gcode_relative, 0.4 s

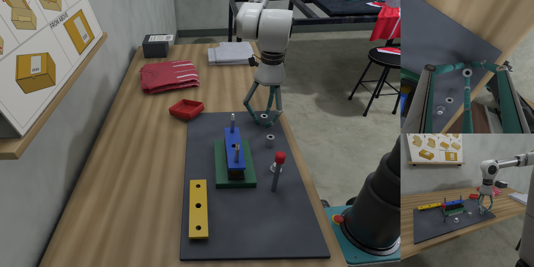R 393 -177 26, 0 0 -100, -100 9 0, 19, tips 0 -16 199, 14 8 199, -13 8 199. Camera 625 473 542, -4 -77 -64, -100 8 -4

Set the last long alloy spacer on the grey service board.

G91 G1 X0.7 Y1.5 Z36.4 A0.0 B0.0 C0.0 S26.0
M100 (thumb) 0.0 -6.3 0.1
M100 (index) 5.0 3.0 -0.2
M100 (middle) -5.1 3.1 -0.2
